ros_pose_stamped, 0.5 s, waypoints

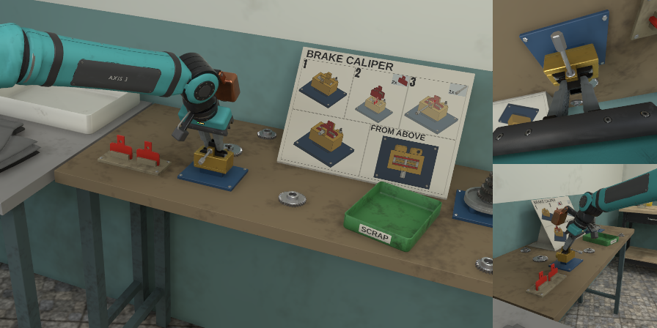R 544 -437 87, 46 -16 -87, 32 95 0, 20. Camera -722 -552 699, 89 2 -46, 5 -100 5
pose: {position: {x: 0.5445, y: -0.4375, z: 0.0868}, orientation: {x: 0.155, y: 0.955, z: -0.041, w: 0.250}}
gripper: {position: 0.0195}

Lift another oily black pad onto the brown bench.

pose: {position: {x: 0.5445, y: -0.4385, z: 0.1313}, orientation: {x: 0.156, y: 0.954, z: -0.040, w: 0.252}}
gripper: {position: 0.0000}
